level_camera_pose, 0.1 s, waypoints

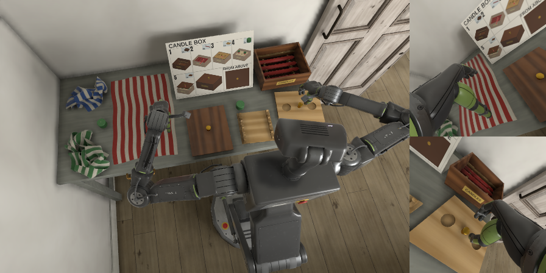R 471 1136 648, 0 100 0, -20 0 98, 41, tips 15 18 124, 23 74 125, 7 75 125, -10 41 66, -21 39 60. L -178 1009 482, 0 100 0, 18 0 -98, 96, tips 15 12 123, 21 -106 124, 4 -106 125, -13 -107 122, -28 -104 102. Base. Camera 2052, -2 93 36, 100 2 0
R618784412500600500480500598041t500500500i500500500m500500500r500500500l500500500 L455752371500600500518500402096t500500500i500500500m500500500r500500500l500500500 B500500500

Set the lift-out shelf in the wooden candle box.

R618787411500600499476501597036t500505500i500498500m500499500l501500499 B501499500
